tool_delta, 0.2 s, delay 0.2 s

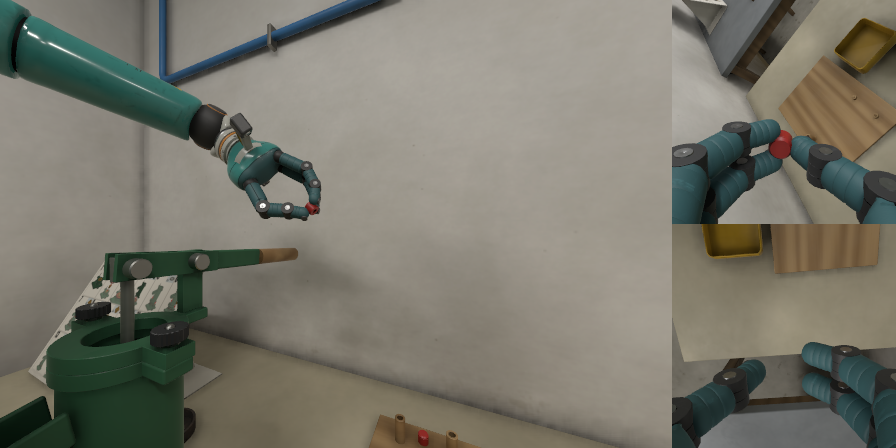R 335 -4 78, -1 100 1, 44 0 90, 24, tips 0 -21 146, 12 20 147, -12 20 147. L -42 -26 345, 74 60 -30, -67 66 -34, 4, tips 0 12 144, 12 -11 146, -12 -8 146. Base. Head 25 0. Camera 356, 0 0 100, 100 0 0

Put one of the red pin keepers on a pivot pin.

R500500500500500500499t500500499i500500500m500500500 L513571425521525443496t500491496i500506498m500506498 E500500
